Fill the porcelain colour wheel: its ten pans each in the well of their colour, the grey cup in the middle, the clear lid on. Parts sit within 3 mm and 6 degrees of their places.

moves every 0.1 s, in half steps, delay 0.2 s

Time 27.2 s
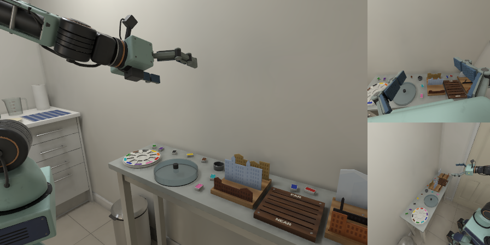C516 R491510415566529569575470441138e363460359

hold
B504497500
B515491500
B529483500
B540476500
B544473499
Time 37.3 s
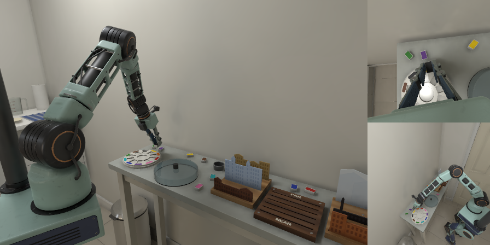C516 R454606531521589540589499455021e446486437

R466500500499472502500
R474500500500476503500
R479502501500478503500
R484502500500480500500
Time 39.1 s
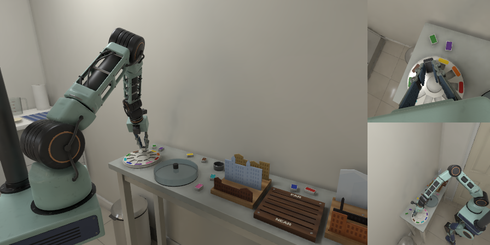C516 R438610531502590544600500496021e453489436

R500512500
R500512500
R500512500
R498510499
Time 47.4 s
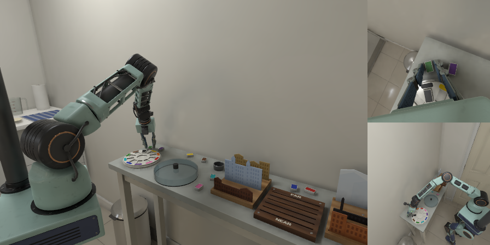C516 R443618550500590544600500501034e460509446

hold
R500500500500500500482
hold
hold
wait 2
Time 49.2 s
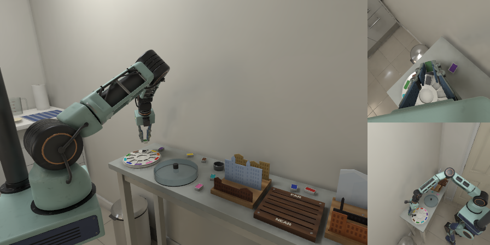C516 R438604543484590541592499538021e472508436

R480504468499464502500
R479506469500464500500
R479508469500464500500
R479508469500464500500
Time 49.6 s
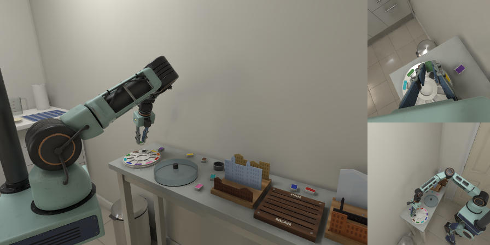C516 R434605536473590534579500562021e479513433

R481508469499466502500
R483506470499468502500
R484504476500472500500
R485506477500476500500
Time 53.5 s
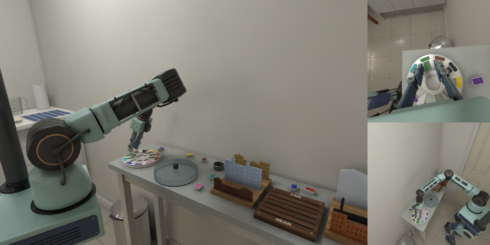C516 R427609524462590521548500588035e485521431

R524492518500534500500
R526496519498536499500
R526498519498536499500
R527500517501534498500
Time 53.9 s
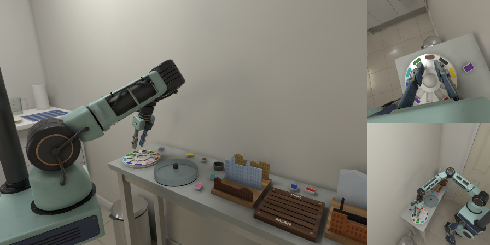C516 R433607527468590530570500572035e484515428

R527500517501534498500
R526498516500534500500
R527498517500536500500
R527500517500536500500
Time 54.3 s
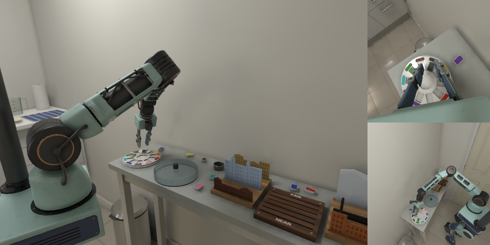C516 R439606531478590537586500551035e480508429

R524500518500534497500
R527500517500534497500
R527500517500536500500
R527500517500536500500
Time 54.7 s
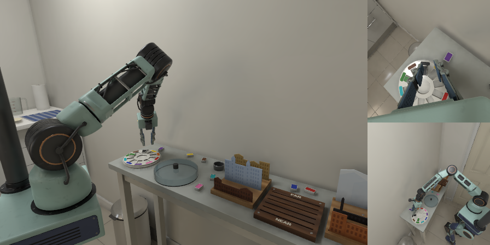C516 R444606535489590541596500527035e474502431

R526500516498534499500
R527498517500534497500
R527500517501534498500
R527500517500536500500
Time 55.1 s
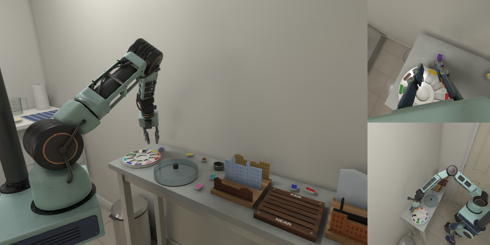C516 R450606539500591542600500500035e467498435

R526502516500536500500
R524504515500534500500e462498523
R523508514500532500500e464502525
R517512511500526497500e474508522
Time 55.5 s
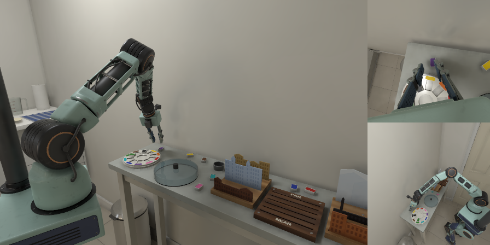C516 R456607543511591541596500474035e460498439

R511516506500518497500e483510517
R507512504500512500500e488508511
Re493504505
R500502500
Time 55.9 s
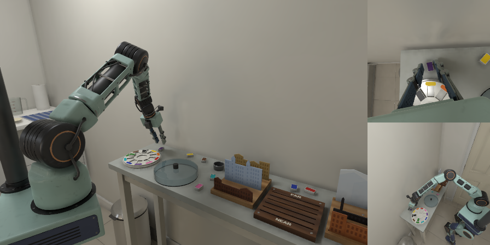C516 R459609545518591538590500457035e454499444

hold
hold
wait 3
R500512500
R500524500500502500500
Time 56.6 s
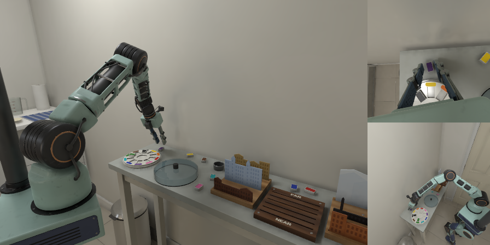C516 R460610545519591538590500456035e453500444

R499532502
R499530502
R498524499
R500518500
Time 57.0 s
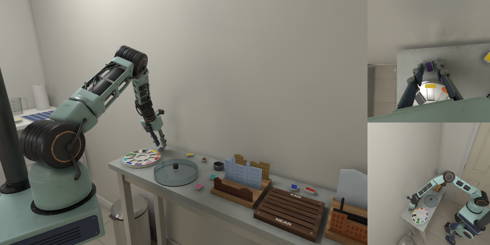C516 R459615545519591538589500455035e453502446

R500510500
hold
hold
hold
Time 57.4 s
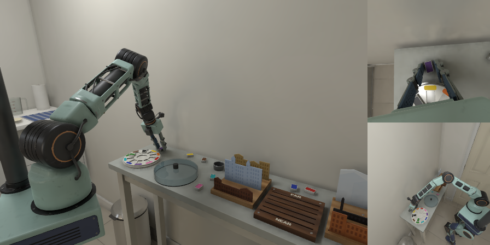C516 R459619545519591538589500455035e453504447

R500498500500500500482
hold
R500500500
hold
hold
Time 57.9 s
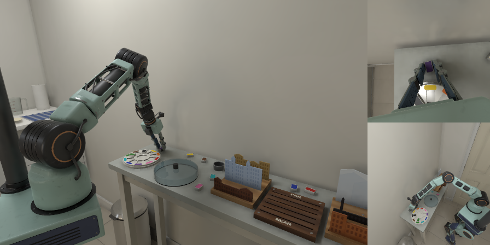C516 R459618545519591538589500455023e453504447

hold
R500498500500500500493
R498476499500498500504
R496452492500496500500
R484440469500490500500
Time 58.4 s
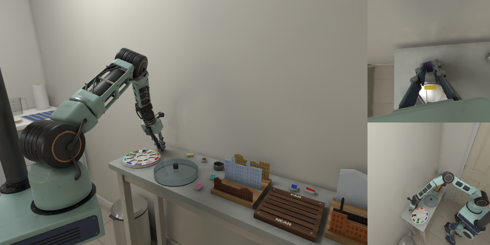C516 R459618545519591538589500455021e453504447

R471442445500482500500
R460460423500476500500
R453484412499476502500
R452504408497476500500
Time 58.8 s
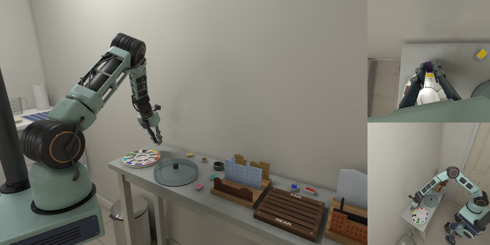C516 R455605536515590540593500464021e453493439

R450512404497474500500
R453514406499474502500
R455514413499476502500
R462514430497480500500
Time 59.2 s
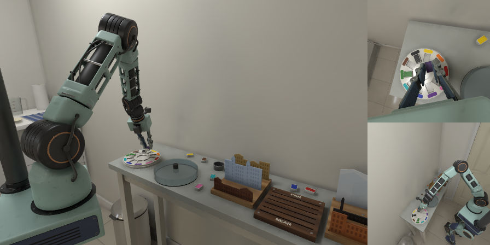C516 R445606516508590542599500483021e451480428

R471518447498486499500
R485522472500492500500
R492522491e463500519
R498516499e482504516
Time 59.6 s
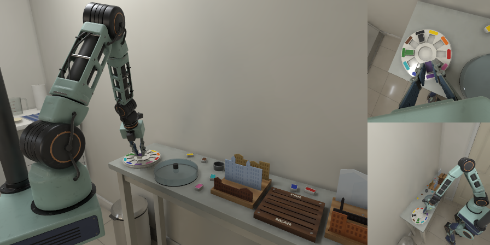C516 R438609502502590543600500496021e443473423

Re492502506
hold
R500500500
hold
